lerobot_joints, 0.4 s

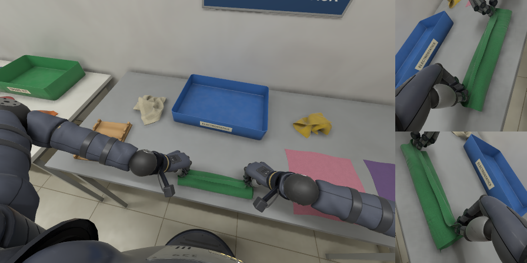R joints 46 60 -86 132 23 -53 49, 369 -137 52, 0 0 -100, 80 61 0, 0, tips 14 42 125, 20 52 126, 3 50 126, -13 47 122, -27 49 109. L joints 78 51 -123 131 15 -45 70, 364 114 46, 0 0 -100, -73 68 0, 0, tips 14 -44 125, 21 -54 127, 4 -50 127, -13 -47 122, -28 -49 110. Torso joints 788. Base. Head 10 52. Camera 124 13 642, 60 11 -79, 17 -98 0
{"right_j1.pos": 45.7, "right_j2.pos": 60.1, "right_j3.pos": -85.6, "right_j4.pos": 132.5, "right_j5.pos": 22.8, "right_j6.pos": -52.8, "right_j7.pos": 49.2, "right_grip.pos": 0, "right_thumb_x.pos": 13.7, "right_thumb_y.pos": 42.1, "right_thumb_z.pos": 125.0, "right_index_x.pos": 19.9, "right_index_y.pos": 51.7, "right_index_z.pos": 126.0, "right_middle_x.pos": 3.1, "right_middle_y.pos": 50.3, "right_middle_z.pos": 126.4, "right_ring_x.pos": -12.9, "right_ring_y.pos": 46.8, "right_ring_z.pos": 121.7, "right_little_x.pos": -27.4, "right_little_y.pos": 49.2, "right_little_z.pos": 109.1, "left_j1.pos": 77.9, "left_j2.pos": 51.5, "left_j3.pos": -122.9, "left_j4.pos": 131.0, "left_j5.pos": 15.2, "left_j6.pos": -45.2, "left_j7.pos": 70.1, "left_grip.pos": 0, "left_thumb_x.pos": 14.2, "left_thumb_y.pos": -43.5, "left_thumb_z.pos": 125.3, "left_index_x.pos": 20.7, "left_index_y.pos": -53.8, "left_index_z.pos": 126.6, "left_middle_x.pos": 4.3, "left_middle_y.pos": -49.8, "left_middle_z.pos": 127.1, "left_ring_x.pos": -12.8, "left_ring_y.pos": -47.3, "left_ring_z.pos": 121.6, "left_little_x.pos": -27.7, "left_little_y.pos": -49.3, "left_little_z.pos": 109.5, "t1.pos": 787.6, "forward.pos": 0.0, "left.pos": 0.0, "turn_left.pos": 0.0, "pan.pos": 10.0, "tilt.pos": 52.1}

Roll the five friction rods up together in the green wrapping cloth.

{"right_j1.pos": 45.7, "right_j2.pos": 60.2, "right_j3.pos": -85.5, "right_j4.pos": 132.5, "right_j5.pos": 22.7, "right_j6.pos": -52.7, "right_j7.pos": 49.2, "right_grip.pos": 0, "right_thumb_x.pos": 16.4, "right_thumb_y.pos": 62.0, "right_thumb_z.pos": 117.3, "right_index_x.pos": 19.5, "right_index_y.pos": 38.4, "right_index_z.pos": 120.6, "right_middle_x.pos": 4.6, "right_middle_y.pos": 43.7, "right_middle_z.pos": 123.3, "right_ring_x.pos": -12.9, "right_ring_y.pos": 46.8, "right_ring_z.pos": 121.7, "right_little_x.pos": -27.6, "right_little_y.pos": 49.7, "right_little_z.pos": 109.3, "left_j1.pos": 77.9, "left_j2.pos": 51.5, "left_j3.pos": -122.9, "left_j4.pos": 131.0, "left_j5.pos": 15.3, "left_j6.pos": -45.2, "left_j7.pos": 70.0, "left_grip.pos": 0, "left_thumb_x.pos": 17.2, "left_thumb_y.pos": -64.9, "left_thumb_z.pos": 117.3, "left_index_x.pos": 19.6, "left_index_y.pos": -38.5, "left_index_z.pos": 120.6, "left_middle_x.pos": 4.8, "left_middle_y.pos": -41.5, "left_middle_z.pos": 122.8, "left_ring_x.pos": -12.7, "left_ring_y.pos": -47.5, "left_ring_z.pos": 121.6, "left_little_x.pos": -27.6, "left_little_y.pos": -49.4, "left_little_z.pos": 109.5, "t1.pos": 787.6, "forward.pos": 0.1, "left.pos": 0.0, "turn_left.pos": 0.0, "pan.pos": 10.1, "tilt.pos": 52.1}
